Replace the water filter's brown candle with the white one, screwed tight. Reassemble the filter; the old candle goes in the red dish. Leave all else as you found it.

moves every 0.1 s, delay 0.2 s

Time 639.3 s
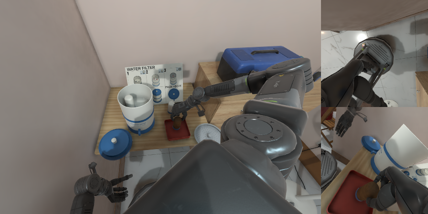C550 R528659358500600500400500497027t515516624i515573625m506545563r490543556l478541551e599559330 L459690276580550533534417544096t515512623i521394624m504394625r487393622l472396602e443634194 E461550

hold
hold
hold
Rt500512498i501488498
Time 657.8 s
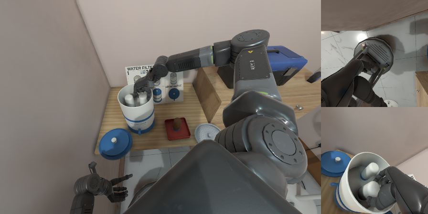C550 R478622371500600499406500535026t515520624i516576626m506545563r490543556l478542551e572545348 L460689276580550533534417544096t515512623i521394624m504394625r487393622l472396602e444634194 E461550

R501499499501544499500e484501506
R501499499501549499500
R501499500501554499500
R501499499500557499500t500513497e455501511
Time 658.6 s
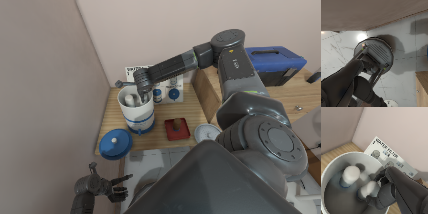C550 R477623371499600500512501599026t518519624i516575626m506545563r490543556l478542551e549548353 L460690276580550533533417544096t515512623i521394624m504394625r487393622l472396602e444634194 E461550

R502499498500558499500e455508498
R501499497500546499500t498516497
R501499497500526499500
hold
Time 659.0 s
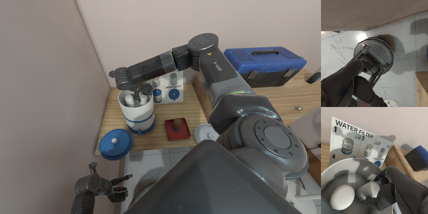C550 R478623371500600500574500567027t518518624i516574626m506545563r490543556l478542551e533551352 L460690276580550533534417544096t515512623i521394624m504394625r487393622l472396602e444634194 E461550

hold
Ri500484496
R501499498500498500500t499508499i500493499
R501499498500496500500t500499500i501500500
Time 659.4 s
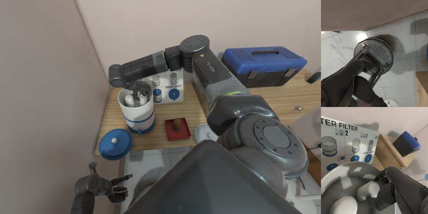C550 R478623371500600500579500561027t518518624i516574626m506545563r490543556l478542551e532551352 L460690276580550533534417544096t515512623i521394624m504394625r487393622l472396602e444634194 E461550

R501499498499490500500i501501500
R501499498499481500500t499498500i500501500
R500498499500466500500t499498500i500502500
R500499500500452501500t499497500i500503500e534488501
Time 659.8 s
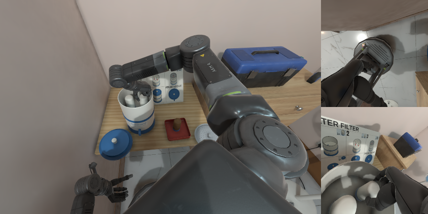C550 R478623371501600500572500570030t519516624i517576626m506545563r490543556l478542551e534551353 L460690276580550533534417544096t515512623i521394624m504394625r487393622l472396602e444634194 E461550

R500499500500444501500i500503500
R500499499500442501500m500499502r500499501l500499501
R500498498500442500500t498500500i499501500m500499505r500499502
R500498499500441500500m500500506r500498506l501498505e552496492
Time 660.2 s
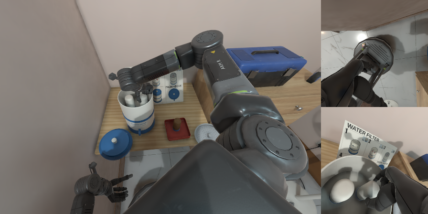C550 R478623372500600500514500599034t518513624i516579626m506545563r490543556l478542551e548547353 L460689276580550533534417544096t515512623i521394624m504394625r487393622l472396602e444634194 E461550

R500498499500442501500m500500506r500499504l501499503 Le500500500
R499498499500442501500t499500500m500500505e544496488
R499500499500449501500m500499504r500498503l501499503
R499497500500456501500e518490493
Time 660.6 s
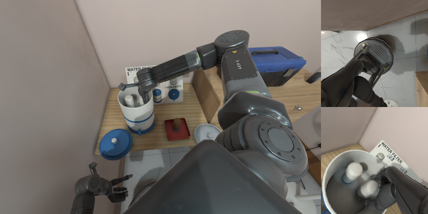C550 R478623371501600500451501587034t516513624i515580626m506544570r490541561l479540555e566547350 L459690276580550533534417544096t515512623i521394624m504394625r487393622l472396602e444635194 E461550

R499498499499461501500r500499503
R499499500499464501500l500500501
R499499500500467501500r500501501l500500501
R500498501501468501500i500498499r500501501e504513500
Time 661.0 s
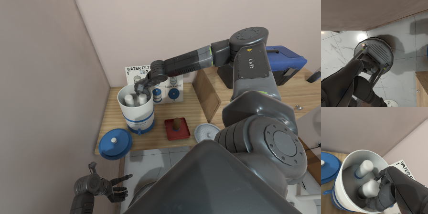C550 R478623371501600499409501542034t516513624i515581626m506543573r490540564l479539558e570544348 L459689276580550533534417544096t515512623i521394624m504394625r487393622l472396602e443634194 E461550

R500498500500467500500i500499500e502527502
R500499499500463500500e498534503 Le501500500
R499499499500459500500e490534504
R499500499500454501500
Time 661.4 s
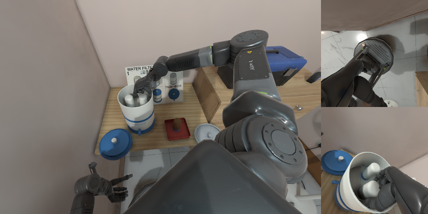C550 R478622372501600500400501507033t516514624i515580625m506543573r490540565l479539558e570551348 L459690276580550533534417544096t515512623i521394624m504394625r487393622l472396602e444634194 E461550

R499499499499448501500
R499499499500443500500
R499499499500442500500
R499499499500441500500m500500501r500500501l500500501e440504508
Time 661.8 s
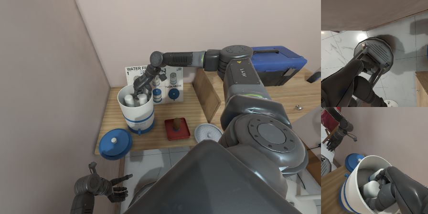C550 R478622371500600500414500449033t516514624i515580626m506543573r490540565l479539559e560559351 L459689276580550533534417544096t515512623i521394624m504394625r487393622l472396602e444634194 E461550

R499499499500441500500
R499498499500452500500e449495501
R500499499501472499500
hold
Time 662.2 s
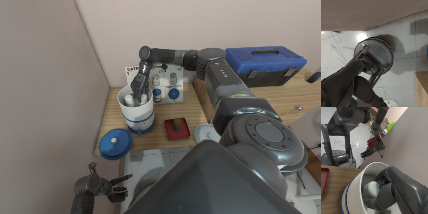C550 R477622371499600499471499404033t516513624i515580626m506543574r490540566l479539559e540561353 L459690276580550533534417544096t515512623i521394624m504394625r487393622l472396602e444634194 E461550

hold
hold
hold
hold
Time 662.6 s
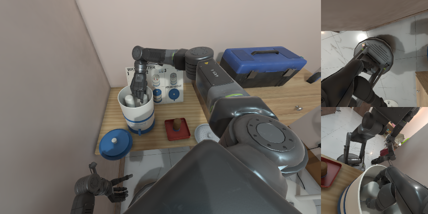C550 R478623371500600500487500401033t516513624i515580626m506543574r490540566l479539559e537560353 L459690276580550533534417544096t515512623i521394624m504394625r487393622l472396602e444634194 E461550

Rt500505500i500495500
R500499498500501500500
Rt499505500i499494500
R500499499500502500500t499500500i500499500
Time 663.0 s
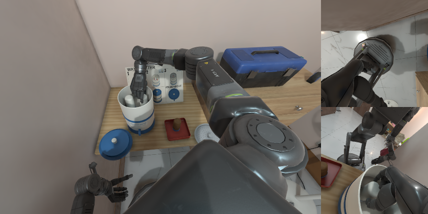C550 R478623371500600500486500401029t516516625i515576626m506543574r490540566l479539559e537560353 L460690276580550533534417544096t515512623i521394624m504394625r487393622l472396602e444634194 E461550

Rt500506499i500493499
R499499499500503500500t501512498i501487497m500500497r500500497l500500498
R500499499500508500500t502516497i502483496l501500497
R500498499500517500500m500500497r500500497
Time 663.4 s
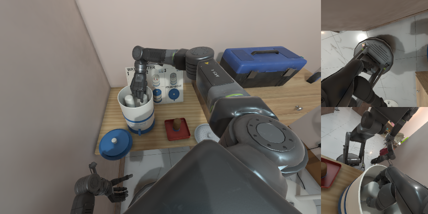C550 R478623371500600500485500401027t515517624i515575626m506543574r490540566l479539559e537560353 L459690276580550533534417544096t515512623i521394624m504394625r487393622l472396602e444634194 E461550

R500498499500532500500t501517497i502483497m500500497r500500497l501501497
R500499499501546500500m500500497e548496498
R500499499501556500500m500500497r500500497l500500498
R501499499500558500500m500500497r500500497l500500498
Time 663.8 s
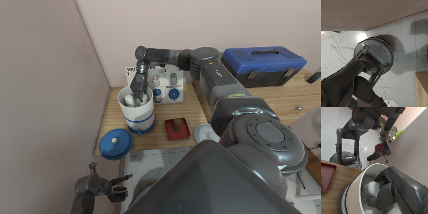C550 R478623371501600500450500413026t515518624i515574626m506544569r490540561l479540555e548560353 L460690276580550533534417544096t515512623i521394624m504394625r487393622l472396602e444634194 E461550

R501499500500559500500e552488489
R500499500500557500500t502515497m500500497r500501497l500501498
R500499500501550501500e529474491 Le501501500
R501499500501542500500e516472494
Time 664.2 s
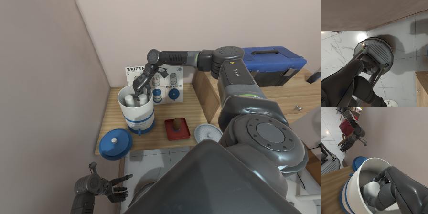C550 R477623371501600499405501470025t515519624i515575626m506544566r491541558l479540553e566556350 L459689276580550533534417544096t515512623i521394624m504394625r487393622l472396602e444634194 E461550

R501499500501537500500m500501498r499501499l500501499
R501499500500535499500
R501499500501533500500e502486498
R502499500501533499500r500502499l500501499
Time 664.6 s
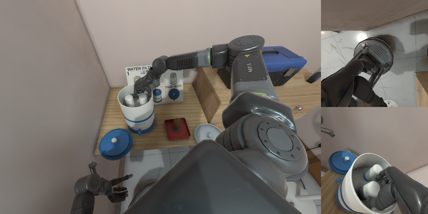C550 R477623371500600499402500520026t515519624i515575626m506544563r490542556l478541551e571548348 L460690276580550533534417544096t515512623i521394624m504394625r487393622l472396602e444634194 E461550

R502499499501533499500
R502500499500538499500
R502499500501543499500
R502499500501549499500e476502508
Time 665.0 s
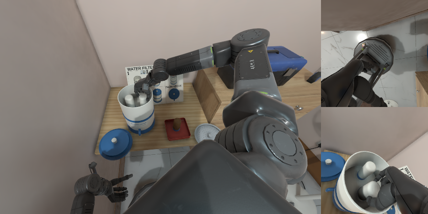C550 R477623371500600499416500554025t515520624i515576626m506545563r490543556l478542551e571546348 L460689276580550533534417544096t515512623i521394624m504394625r487393622l472396602e444634194 E461550

R502499500501554498500
R502499500500557498500
R502499499500558498500e449501510
R502499499500559498500
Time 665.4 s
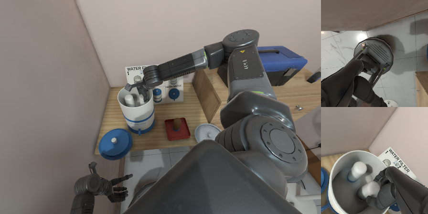C550 R477622371499600499463500593026t517520624i516576626m506545563r490543556l478542551e560547351 L460689276580550533534417544096t515512623i521394624m504394625r487393622l472396602e444634194 E461550

R502499499501559498500e445502504
R502499499500559498500 Le498500500
R502499498500559498500
R502498497500548499500
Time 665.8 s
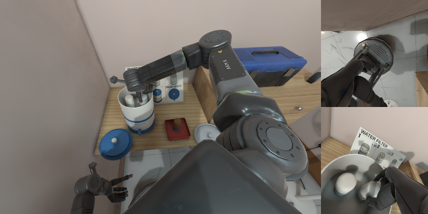C550 R477622371499600500537500593026t517518624i516574626m506545563r490543556l478542551e541547353 L460689276580550533534417544096t515512623i521394624m504394625r487393622l472396602e444634194 E461550

R502499497500527499500
hold
hold
hold
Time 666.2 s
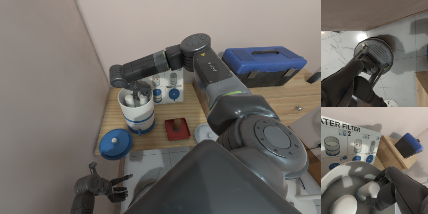C550 R478623371500600500578500562026t518518624i516574626m506545563r490543556l478542551e532551352 L460690276580550533533417544096t515512623i521394624m504394625r487393622l472396602e444634194 E461550

Rt498512498i501487497
R501499498500497499500t499504499i500496499
R501499498500490499500t500499500i500501500
R501499498500481500500t500499500i500501500
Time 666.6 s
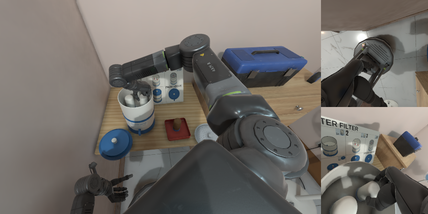C550 R478623371500600500578500562027t518517624i516574626m506545563r490543556l478542551e532551352 L460690276580550533534417544096t515512623i521394624m504394625r487393622l472396602e444634194 E461550

R501499498499466500500t499498500i500502500
R500499499499452500500t499498500i500502500
R500498500500444500500t499496500i500504500e545491500
R500498499500442501500t500498500
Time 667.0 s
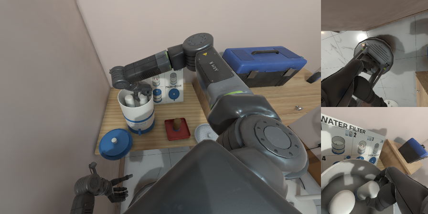C550 R478623371501600499549500587031t518515624i516577626m506545563r490543556l478542551e539549353 L460690276580550533534417544096t515512623i521394624m504394625r487393622l472396602e444634194 E461550

R500498499500441501500t499499500m500499503r500498502l500499502e553492494
R500499499500441501500t498500500m500499507r500499504l500499503
R500499499500442501500m500499509r500498507l501498506
R500498499500443501500t498501500i499500500l501499503e542499489
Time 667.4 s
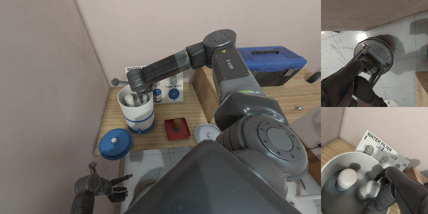C550 R478622371501600499486501599034t518513624i516580626m506544564r490542557l478541552e557546352 L459689276580550533534417544096t515512623i521394624m504394625r487393622l472396602e444634194 E461550

R499498499500449501500m500500504r500500504
R499498500500456501500r500500502l500500502e518488493
R499500500500461501500r500500502
R499499500500464501500i501498499m500500501
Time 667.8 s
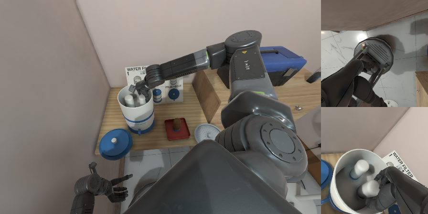C550 R477624371501600500426501567033t515514624i515581626m506543573r490541563l479540556e569546348 L459690276580550533534417544096t515512623i521394624m504394625r487393622l472396602e443634194 E461550

R499497500500467501500r500499501l500500501e504503499
R499498501500468500500i500499500r500499501e502515501
R500499500500467500500e501525502
R500500499500463500500l501499501e498531502 Le499500500
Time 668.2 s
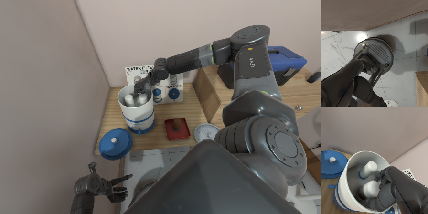C550 R477623371500600500404501527033t515514624i515580625m506543574r490541565l478540558e570545348 L459689276580550533534417544096t515512623i521394624m504394625r487393622l472396602e444634194 E461550

R500499499500459501500e490533504
R500499499500454501500t500499500
R499499499500448500500
R499499499500444500500
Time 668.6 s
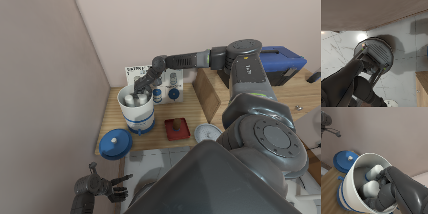C550 R478623371501600500404500473032t515515624i515580625m506543574r490540566l479539559e567556349 L459690276580550533534417544096t515512623i521394624m504394625r487393622l472396602e443634194 E461550

R498499499500441500500
R499499499499441500500e441506507
R499499498500441500500
R500498499500452500500l500500501e449496502
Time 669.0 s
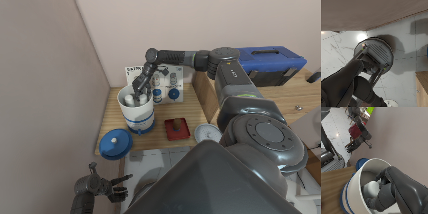C550 R478623371500600500439500421033t515514624i515580625m506543574r490540566l479539559e550561352 L459690276580550533534417544096t515512623i521394624m504394625r487393622l472396602e443634194 E461550

R500499499501472499500
hold
hold
hold
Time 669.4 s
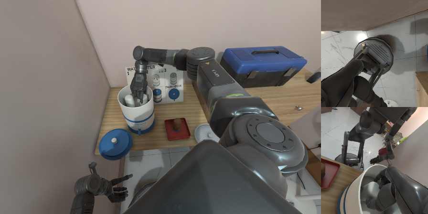C550 R478622371500600499487499401033t515514624i515580625m506543574r490540566l479539560e537560353 L460689276580550533534417544096t515512623i521394624m504394625r487393622l472396602e444634194 E461550

hold
hold
R499499499500501500500t500505500i500495500
hold
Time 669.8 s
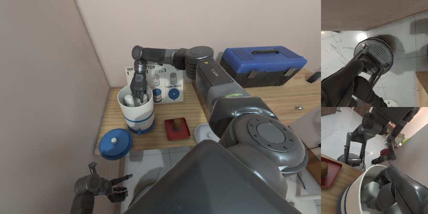C550 R478623371500600500487500401033t515514624i515580625m506543574r490540566l479539560e537560353 L459689276580550533534417544096t515512623i521394624m504394625r487393622l472396602e443634194 E461550

R500499499500502500500i500495500
Rt499500500i500499500
R500499498500502500500t500506499i501493499l500500499
R500499498500503500500t501512499i502487498m500500497r500500497l500500497
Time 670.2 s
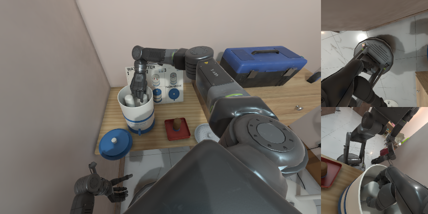C550 R478623371500600500485500401028t515517624i515576626m506543574r490540566l479539560e537560353 L460689276580550533534417544096t515512623i521394624m504394625r487393622l472396602e443634194 E461550

R500498499500508500500t502516498i502484497l501500497
R500498499500516500500m500500497r500500497
R500499499500532500500t502517497i501483497m500500497r500500497l501501497
R500499499501546500500m500500497e549496497
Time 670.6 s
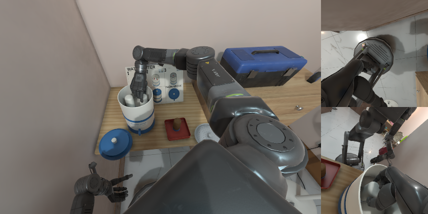C550 R478623371500600500479500402026t515518624i516575625m506543571r490540563l479539557e540560353 L460689276580550533534417544096t515512623i521394624m504394625r487393622l472396602e444634194 E461550

R501499499501555500500m500500497r500500497l500500498
R501499499500558500500m500500497r500500497l500500498
R501499500500559500500e552490489
R500499500500558500500m500500497r500501498l500501498e542480490
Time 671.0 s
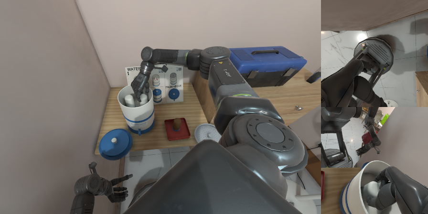C550 R477623371501600500429501430025t515519624i515575626m506543567r490540560l479540554e558559352 L459690276580550533534417544096t515512623i521394624m504394625r487393622l472396602e443634194 E461550

R500499500501550501500e529473491 Le500502500
R501499499501542501500e516472494
R501499500501536500500t502515497i502482496m500501499r499501499l500501499
R501500500500535499500
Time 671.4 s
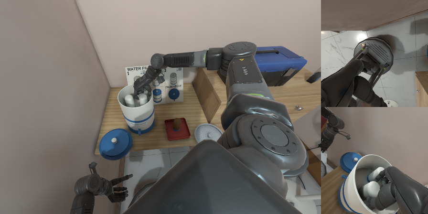C550 R477623371500600500400500498025t515520624i515576626m507543564r491541557l479541552e570550349 L459689276580550533534417544096t515512623i521394624m504394625r487393622l472396602e443634194 E461550

R501499499500533499500
R502499499501533499500t501514497m500501499r500502499
R501499499501533499500
R501500499501538499500
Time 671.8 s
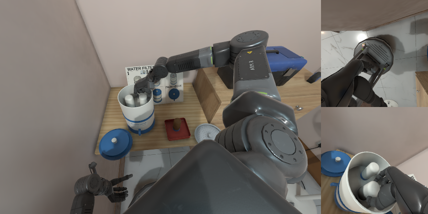C550 R477623371500600499408500540025t516520624i515576626m506545563r490542556l478542551e571545348 L460690276580550533534417544096t515512623i521394624m504394625r487393622l472396602e444634194 E461550

R501499500501542499500e485502505
R502499500501549499500 Le501500500
R502499500501553499500
R502499499501558499500
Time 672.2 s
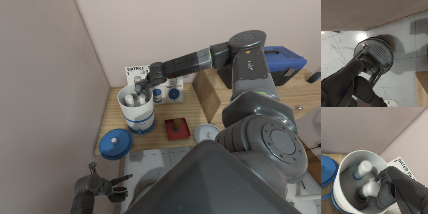C550 R477622371499600499434500575026t516520624i515576626m506545563r490543556l478542551e567546349 L460689276580550533534417544096t515512623i521394624m504394625r487393622l472396602e444634194 E461550

R501499499501559498500
R502499499500559498500e445503507
R502499499500558498500
R502499499500559499500
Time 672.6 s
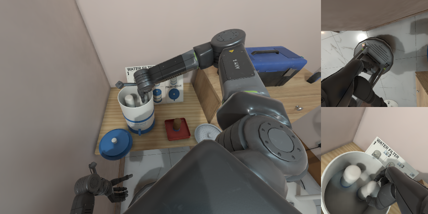C550 R477623371499600500500500600026t517520624i515576625m506545563r490543556l478542551e550547353 L460690276580550533533417544096t515512623i521394624m504394625r487393622l472396602e444634194 E461550

R502499498500559499500
R502499498500547499500t498515497e466510498
R501499497500527498500
hold
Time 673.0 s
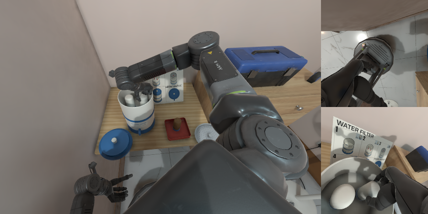C550 R478623371499600500573501568026t518518624i515574625m506545563r490543556l478542551e534551352 L460689276580550533534417544096t515512623i521394624m504394625r487393622l472396602e444634194 E461550

hold
hold
R501498498500498500500t498512498i501487498
R501498498500496500500t499504500i500496500
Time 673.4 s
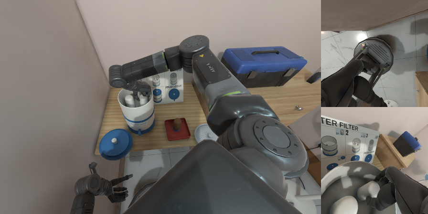C550 R478623371500600500579500562026t518518624i515574625m506545563r490543556l478542551e532552352 L460690276580550533534417544096t515512623i521394624m504394625r487393622l472396602e444634194 E461550

R501499498500490500500t500499500i500501500
R501499498500481500500t500499500i500501500
R501499499500465500500t499498500i500502500
R501498499500451500500t499498500i500502500e535488501
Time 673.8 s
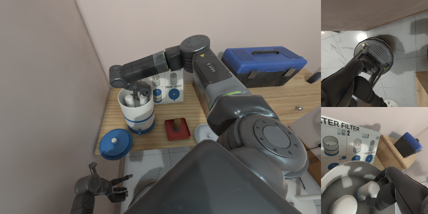C550 R478623371500600500574500567029t519517624i515576626m506545563r490543556l478542551e534551352 L460690276580550533534417544096t515512623i521394624m504394625r487393622l472396602e444634194 E461550

R500499499499442500500t499497500i500503500
R500499499499439500500m500500501
R500498499500439501500t499499500m500499505r500500503l500499504e556495494
R500498499500439501500t498500500m500498507r500499504l500499503
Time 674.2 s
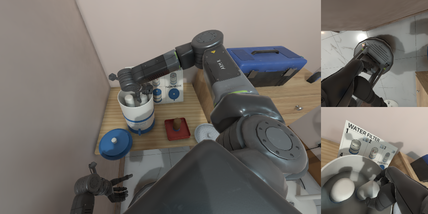C550 R478623371501600499521501598033t518514624i515579626m506545563r490543556l478542551e549547353 L460689276580550533534417544096t515512623i521394624m504394625r487393622l472396602e444634194 E461550

R499498499500441501500m500498508r500498507l501498506
R500500499500444501500m500500505e539498489
R499499500500450501500r500498503
R499498500500458501500r500500502l500500501e514490494
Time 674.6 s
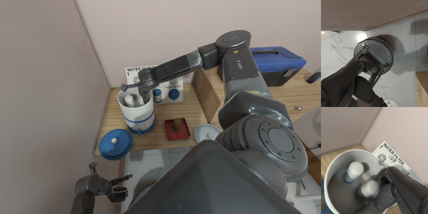C550 R478624371501600499447501585033t516514624i515580626m506543571r490541562l479540556e566547350 L459690276580550533534417544096t515512623i521394624m504394625r487393622l472396602e443634194 E461550

R499498500500465501500r500500501
R499498500500468501500r500500501
R499498500500468501500e504504499
R499498500500468500500e502516501
